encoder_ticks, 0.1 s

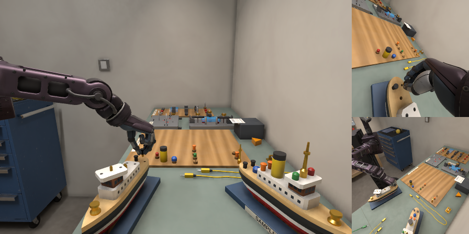R joints 75 124 -90 100 99 -36 -1, 246 -599 122, 6 1 -100, 90 -43 6, 3, tips 13 31 104, 20 47 105, 6 44 104, -8 35 49, -18 34 45. Torso joints 654. Base. Camera -120 -993 357, 77 58 -26, 60 -80 -1
2899,3462,1022,3183,3173,1640,2036,3,13,31,104,20,47,105,6,44,104,-8,35,49,-18,34,45,654,0,0,2048

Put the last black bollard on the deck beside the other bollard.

2903,3460,1014,3180,3177,1644,2031,0,15,35,103,19,42,104,6,44,104,-8,35,49,-18,34,45,654,0,0,2048
